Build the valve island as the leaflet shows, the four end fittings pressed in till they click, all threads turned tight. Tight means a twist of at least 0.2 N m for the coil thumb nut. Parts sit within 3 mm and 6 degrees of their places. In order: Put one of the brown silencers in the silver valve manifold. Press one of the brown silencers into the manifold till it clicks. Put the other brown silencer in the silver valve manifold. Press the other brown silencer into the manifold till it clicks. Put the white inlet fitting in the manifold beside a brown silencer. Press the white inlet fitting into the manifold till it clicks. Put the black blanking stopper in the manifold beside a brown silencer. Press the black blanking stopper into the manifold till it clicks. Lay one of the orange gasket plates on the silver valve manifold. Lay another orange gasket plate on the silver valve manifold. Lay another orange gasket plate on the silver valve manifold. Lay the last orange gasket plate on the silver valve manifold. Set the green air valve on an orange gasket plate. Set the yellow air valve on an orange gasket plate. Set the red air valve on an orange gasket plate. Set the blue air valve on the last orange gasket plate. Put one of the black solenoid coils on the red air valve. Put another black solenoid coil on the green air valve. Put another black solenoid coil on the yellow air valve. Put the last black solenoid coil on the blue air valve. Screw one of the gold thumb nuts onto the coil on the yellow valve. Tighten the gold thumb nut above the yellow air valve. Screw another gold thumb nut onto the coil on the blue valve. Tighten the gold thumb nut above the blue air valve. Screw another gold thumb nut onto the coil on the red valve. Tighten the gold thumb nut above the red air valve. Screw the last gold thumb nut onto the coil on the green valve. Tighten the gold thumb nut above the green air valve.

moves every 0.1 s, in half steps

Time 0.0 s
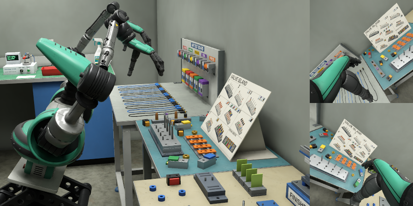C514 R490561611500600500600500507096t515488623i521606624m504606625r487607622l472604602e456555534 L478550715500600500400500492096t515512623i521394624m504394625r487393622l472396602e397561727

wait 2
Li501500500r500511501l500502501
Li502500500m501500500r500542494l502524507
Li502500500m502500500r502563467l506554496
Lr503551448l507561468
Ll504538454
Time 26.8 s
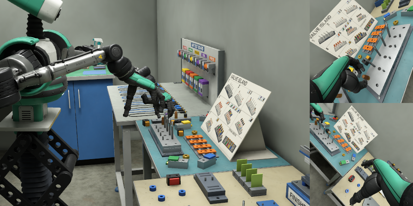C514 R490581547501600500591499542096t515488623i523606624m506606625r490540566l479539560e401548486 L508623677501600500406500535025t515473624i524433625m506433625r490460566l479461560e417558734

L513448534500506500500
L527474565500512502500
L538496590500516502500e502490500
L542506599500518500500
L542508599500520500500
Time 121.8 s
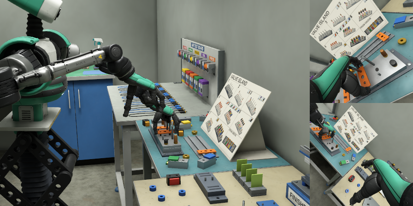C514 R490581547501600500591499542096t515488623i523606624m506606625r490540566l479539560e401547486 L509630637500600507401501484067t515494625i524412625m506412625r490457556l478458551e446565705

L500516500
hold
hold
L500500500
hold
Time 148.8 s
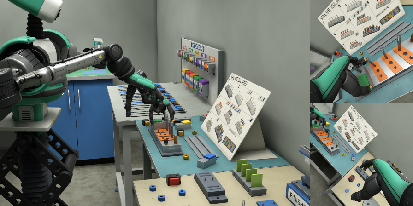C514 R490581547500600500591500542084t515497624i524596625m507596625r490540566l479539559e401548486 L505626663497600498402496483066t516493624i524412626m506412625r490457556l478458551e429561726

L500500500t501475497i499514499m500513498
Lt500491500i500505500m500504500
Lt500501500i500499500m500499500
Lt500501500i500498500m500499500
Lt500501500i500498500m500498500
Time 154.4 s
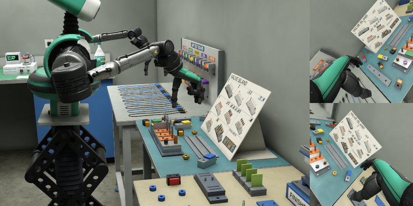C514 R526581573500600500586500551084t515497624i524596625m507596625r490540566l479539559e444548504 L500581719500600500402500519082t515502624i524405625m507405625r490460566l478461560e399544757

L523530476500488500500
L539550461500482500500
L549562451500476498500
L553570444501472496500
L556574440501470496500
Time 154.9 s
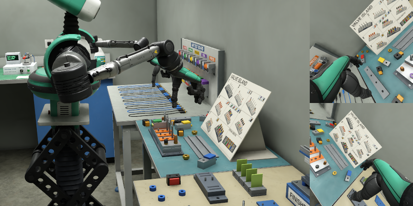C514 R527581573500600500586500551084t515497624i524596625m507596625r490540566l479539559e444548504 L511595709501600500400501500082t515502624i524405625m507405625r490460566l478461560e413547758

L556574438501468496500
L558576439500468498500
L558576441500470498500
L557576443501470496500e601540458
L551572445501472496500
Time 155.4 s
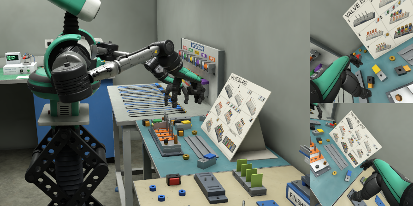C514 R527581573500600500586500551084t515497624i524596625m507596625r490540566l479539559e444548504 L525614694502600501404503474082t515502624i524405625m507405625r490460566l478461560e439557751

L543566452501476496500
L527554469500484498500
L516540485500492498500
L505522497
L500508500
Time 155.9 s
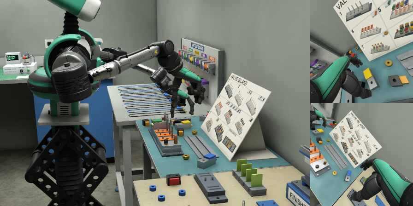C514 R527581573500600500586500551084t515497624i524596625m507596625r490540566l479539559e444548504 L530625688503600501407504464082t515502624i524405625m507405625r490460566l478461560e450564743

hold
hold
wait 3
L503516497
L506534493
L506546493500500502500
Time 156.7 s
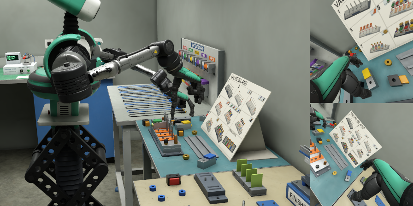C514 R526581573500600500586500551084t515497624i524596625m507596625r490540566l479539559e444548504 L530627688503600501407504464082t515502624i524405625m507405625r490460566l478461560e450565742

L505542497e506512491
L500536498e503508495
L500524500
L498512500
L500504500
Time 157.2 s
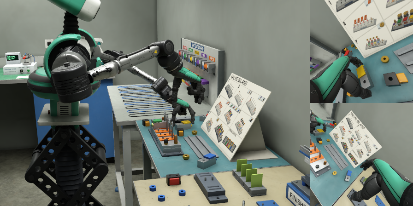C514 R526581573500600500586500551084t515497624i524596625m507596625r490540566l479539559e444548504 L531636687503600501407503464082t515502624i524405625m507405625r490460566l478461560e451568741

hold
hold
hold
Lt500494500i500505500m500505500
hold
Lt500494500i500505500m500505500
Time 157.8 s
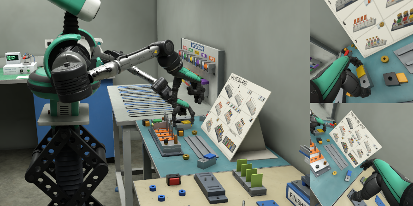C514 R526581573500600500586500551084t515497624i524596625m507596625r490540566l479539559e444548504 L531636687503600501407503464073t515497624i524409625m507409625r490460566l478461560e451568741

Lt500494500i500505500m500505500
Lt500494500i500505500m500505500
Lt500499500i499500500m500501500
Lt500488500i499505500m500505499r500500499l500500499
Lt501475498i499511500m500511498r500500497l501500497
Lt502465495i499517499m499516497
Lr500500497
L500486500t502466495i499518499m499518498r500500497l501500498
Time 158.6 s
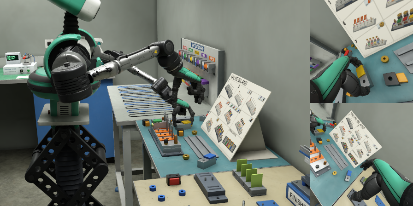C514 R526581573500600500586500551084t515497624i524596625m507596625r490540566l479539559e444548504 L531636687503600501407503464066t515493624i523412625m506412625r490460563l479461557e451568741

L500464500l500500498
L500440498498504500500r500500497l500500498
L499424496498508500500m500517497r500500497l500500498
L494420491500520500500
L490420479500542500500r500499498l500499498e483460523
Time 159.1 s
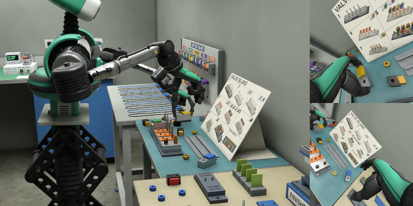C514 R527581573500600500586500551084t515497624i524596625m507596625r490540566l479539559e444548504 L531624686503600500405503468066t515493624i523412625m506412625r491460559l479461554e450563743

L484434468500562500500e477462524
L483452464500572500500e475468521
L482468461500576500500r499499499l500499498e478476516
L482480459500580500500e485482511
L482484459500580500500e492486507
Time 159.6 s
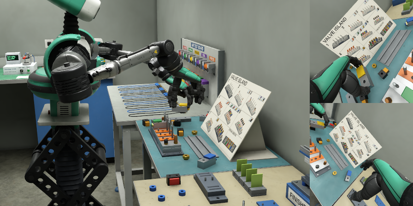C514 R526581573500600500586500551084t515497624i524596625m507596625r490540566l479539559e444548504 L527611678503600499403503523066t515493624i523412625m506412625r490459557l478459552e445555748

L482488459500580500500r500499499e502490500
L482490459498578502500
L480490459498578502500
L482488459498580500500
L482490459500580500500
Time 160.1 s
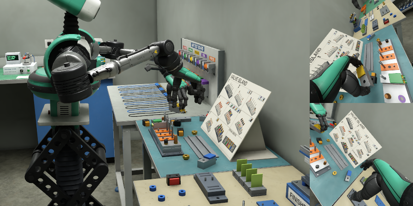C514 R526581573500600500586500551084t515497624i524596625m507596625r490540566l479539559e444548504 L521608667502600497445503584066t515493624i524412625m506412625r490458556l478459551e448555747

L482490459500580500500
L480490459500580500500
L482488459500580500500e555510454
L482488459500578502500e558504449
L483488457500578500500e559500443
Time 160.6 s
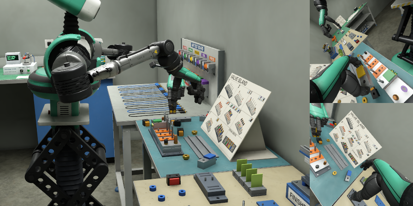C514 R526581573500600500586500551084t515497624i524596625m507596625r490540566l479539559e444548504 L517606657499600497511503599066t515493624i524412625m506413625r490458556l478459551e460557737

L480490459500578500500e556502438
L480488459500580500500e556498430
L482488459500578500500e552496427
L481488457500578500500e552492421
L480490459500578500500e546492418
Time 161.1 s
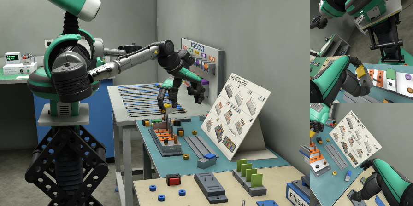C514 R526581573500600500586500551084t515497624i524596625m507596625r490540566l479539559e444548504 L512603648498600497566504575066t515493624i524412625m506413625r490458556l478459551e473557719

L482488459500578500500e540488417
L484492462502574500500e534486417
L484500468502560500500e525488432
L489508477500542500500e516484454
L494514489500524500500e507486475
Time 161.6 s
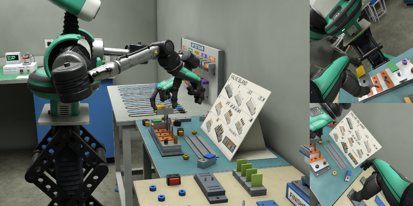C514 R527581573500600500586500551084t515497624i524596625m507596625r490540566l479539559e444548504 L508602638496600499598504521066t515493624i523412625m506412625r490458556l478459551e481554702

Le504492489
hold
hold
hold
hold
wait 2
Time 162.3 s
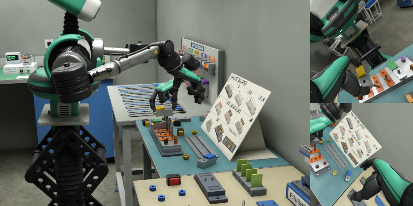C514 R527581573500600500586500551084t515497624i524596625m507596625r490540566l479539559e444548504 L508604638496600500599504517066t515493624i523412625m506412625r490458556l478459551e481553700

L503504505498500500500
L507510508497500497500
L507516506
L503518503
L500518500
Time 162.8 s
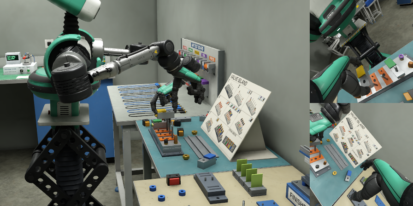C514 R527581573500600500586500551084t515497624i524596625m507596625r490540566l479539559e444548504 L509607639497600498599503517066t515493624i524412625m506412625r490458556l478459551e481554701

L498516500498500500500
L496518501495500495500
L493522505492500490500
L492522507494500491500
L495522503
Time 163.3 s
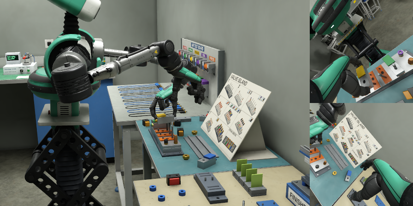C514 R527581573500600500586500551084t515497624i524596625m507596625r490540566l479539559e444548504 L508612639503600494599499517066t515494624i523413625m506413625r490458556l478459551e479557705

L500522498503500505500
L505526495508500512500
L503532495e507508469
L503538497
L500536500
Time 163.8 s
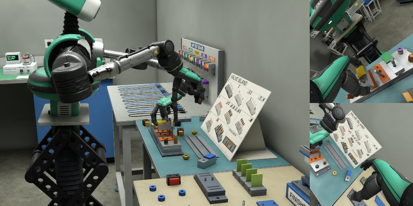C514 R527581573500600500586500551084t515497624i524596625m507596625r490540566l479539559e444548504 L509620639498600497599503517066t515494624i523413625m506413625r490458556l478459551e480560700

L500532502500500500500
L500526500
L500522500
L498512498
L498504500
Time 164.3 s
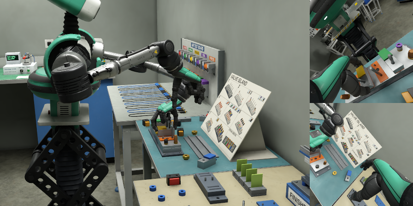C514 R527581573500600500586500551084t515497624i524596625m507596625r490540566l479539559e444548504 L509626639498600497599503517066t515494624i523413625m506413625r490458556l478459551e480563699

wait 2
L500504500t500482499i500508500m500508499
Lt500501500i500501500m500501500
L500502500i500499500m500499500
Lt500501500i500498500m500498500
Lt500501500i500498500m500498500
Lt500502500i500497500m500497500
Lt500507500i500493500m500492500r500500503l500500502
Lt500505500i500495500m500491501r500501504l500501503
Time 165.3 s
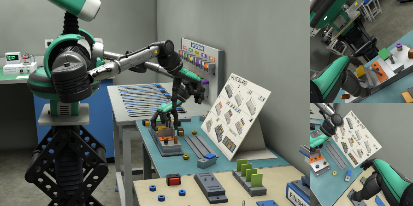C514 R526581573500600500586500551084t515497624i524596625m507596625r490540566l479539559e444548504 L509626639498600497599503517076t515499624i524408625m507409625r490458557l478459551e480563699

Lm500491501r500503504l501502506
Lm500499500r500501505l500501504
Lm500502500
Lt500499500m500503500r500500504l500500502
Lr500500502
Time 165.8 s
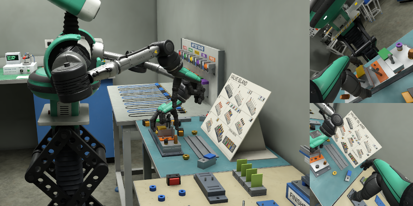C514 R526581573500600500586500551084t515497624i524596625m507596625r490540566l479539559e444548504 L509626638498600497599503517083t515502624i524405625m507404626r490460564l478460557e480563699

Lr500500502
L500486500l501500502
L500466500r500500501
L500444502500498500500
L501428504500496500500e505462515
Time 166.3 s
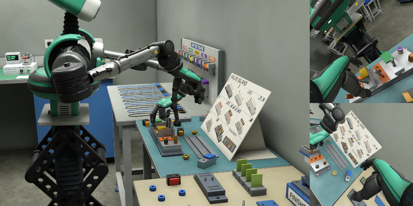C514 R527581573500600500586500551084t515497624i524596625m507596625r490540566l479539559e444548504 L509620639498600497598503517082t515501624i524405625m507404626r490460566l479461559e480561700

L511422517500484500500
L523424534500468500500
L537440557500448502500
L551464578500430502500
L562484593500416502500e467494579
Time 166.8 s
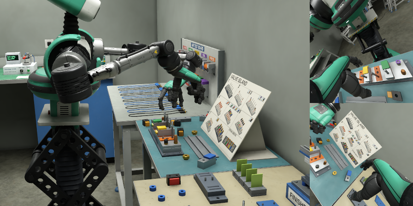C514 R526581573500600500586500551084t515497624i524596625m507596625r490540566l479539559e444548504 L518604651499600497583503555082t515501624i524405625m507404626r490460566l479460559e477554712

L565496598500410500500e460494579
L567498598500408500500e457496575
L565500596500408500500e455500568
L565500596500408500500e454498562
L565498598500408500500e458494554
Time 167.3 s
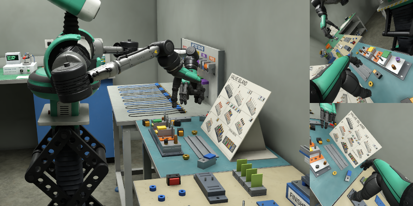C514 R526581573500600500586500551084t515497624i524596625m507596625r490540566l479539559e444548504 L535604675500600496518503598082t515501624i524405625m507404626r490460566l479460559e467553730

L565500598500408500500
L565500598500408500500
L565500596500410498500
L565500596500410498500e472486527
L566502594500410498500e482482519
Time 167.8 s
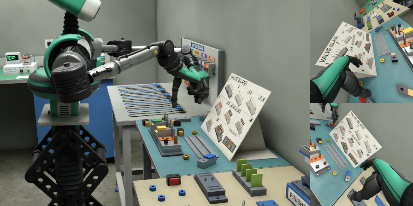C514 R526581573500600500586500551084t515497624i524596625m507596625r490540566l479539559e444548504 L552604699502600497442504582082t515501624i524405625m507404626r490460566l479460559e458552739

L564506593500410500500e490482510
L558524584502420500500
L547546565502436498500
L532568544502456498500
L518580522502476498500
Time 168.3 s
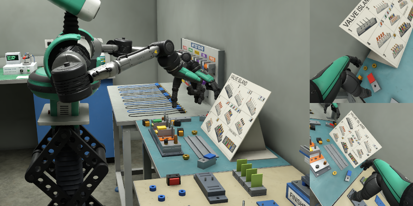C514 R527581573500600500586500551084t515497624i524596625m507596625r490540566l479539559e444548504 L564614717503600498407504538082t515501624i524405625m507404626r490460566l479460559e458551739

L507576508502490498500
L502564500
L500540500
L498520498
hold
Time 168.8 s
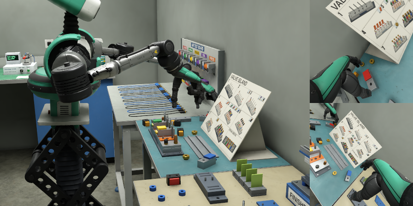C514 R527581573500600500586500551084t515497624i524596625m507596625r490540566l479539559e444548504 L564625717504600499407504535082t515501624i524405625m507404626r490460566l479460559e460557737

hold
L500498500
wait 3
L500516500500500502500e505502495
L500534502e508510490
L500546502
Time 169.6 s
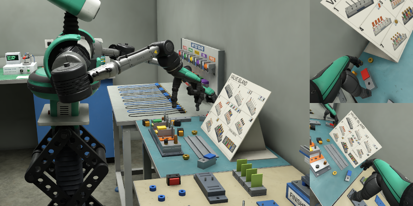C514 R526581573500600500586500551084t515497624i524596625m507596625r490540566l479539559e444548504 L564628717503600499407503536082t515501624i524405625m507404626r490460566l479460559e461558736

L500542502
L498536500
L500524500
L500512500500498500500
hold
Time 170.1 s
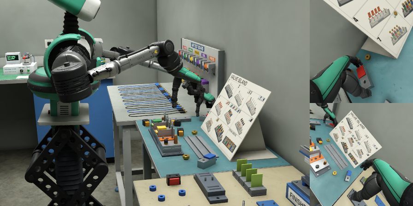C514 R526581573500600500586500551084t515497624i524596625m507596625r490540566l479539559e444548504 L564636717503600499406503535082t515501624i524405625m507404626r490460566l479460559e462562734

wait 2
Lt500497500i500503500m500502500
Lt500495500i500505500m500504500
Lt500495500i500505500m500505500
Lt500495500i500505500m500504500
Lt500495500i500505500m500505500
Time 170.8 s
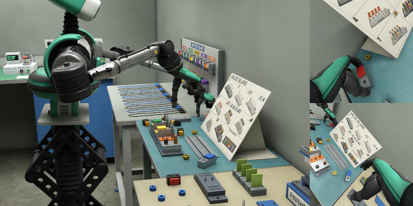C514 R526581573500600500586500551084t515497624i524596625m507596625r490540566l479539559e444548504 L564636717503600499406503535072t515496624i524410625m506409626r490460566l479460559e462562734

L500500500t500495500i500505500m500505500
Lt500501500i500500501m500505500
Lt500493500i500503500m500502499
Lt501480499i499509500m500507499r500500498l500500498
Lt502467496i499515499m500513498r500500497
L500496500t502466496i499516499m499515498l501500497
L500478500t502466495i499518499m499517497r500500497
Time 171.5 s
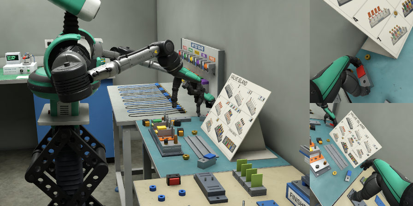C514 R527581573500600500586500551084t515497624i524596625m507596625r490540566l479539559e444548504 L564636717503600499406503535066t515493624i524412625m506412625r490460563l479460557e462562734

L500454500r500500497l501500498
L498432498500504500500l500500498
L493422492500508500500r500500497l500500498
L484418480500522500500e485464521
L470424467500538500500r500499497l500499498e483470521
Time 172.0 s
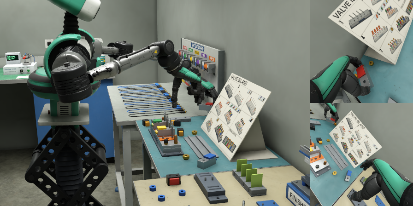C514 R527581573500600500586500551084t515497624i524596625m507596625r490540566l479539559e444548504 L563621716503600499409503541066t515493625i524412626m506412625r490460559l479460554e459555738

L455440452500556500500e484486517
L447458440500568502500e488498508
L443474433498576502500r499499498l500499498e500508498
L441484430498578502500e506510493
L440488428498578502500e513506488
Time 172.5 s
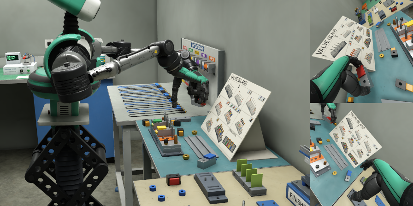C514 R526581573500600500586500551084t515497624i524596625m507596625r490540566l479539559e444548504 L550611702502600497445503583066t515493625i524412626m506412625r490458556l478459551e457554740

L440488428500578500500r500498499e517502485
L441486430500578500500
L441486430500578502500
L442486428500578502500
L440486428500578502500
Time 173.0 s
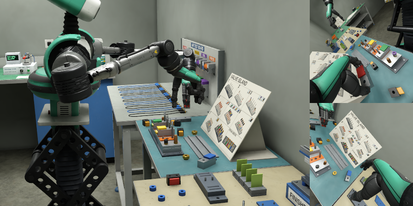C514 R527581573500600500586500551084t515497624i524596625m507596625r490540566l479539559e444548504 L534607683500600498515502599066t515493625i524412626m506412625r490457556l478458551e462555735

L439486430498578502500e536492465
L441486430500578502500
L441486430500578502500
L440488428500578502500
L440486428500578502500
